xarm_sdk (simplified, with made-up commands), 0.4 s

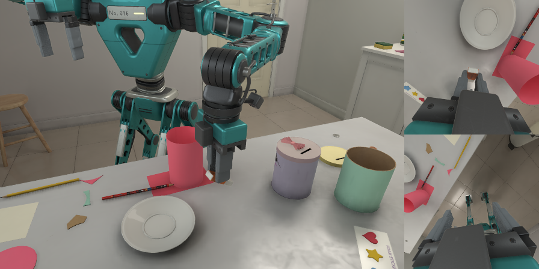R 409 27 298, 0 0 -100, 0 -100 0, 94. L 488 472 114, 0 -2 -100, -64 -77 1, 21. Camera 892 611 439, -80 -34 -49, -39 92 -1
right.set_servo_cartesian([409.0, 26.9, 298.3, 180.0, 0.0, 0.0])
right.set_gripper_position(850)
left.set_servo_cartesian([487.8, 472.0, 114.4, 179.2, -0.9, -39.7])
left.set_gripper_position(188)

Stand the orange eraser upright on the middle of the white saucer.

right.set_servo_cartesian([408.9, 26.8, 298.4, 180.0, 0.0, -0.1])
left.set_servo_cartesian([513.9, 440.5, 115.8, 179.4, -17.1, -40.2])
left.set_gripper_position(0)
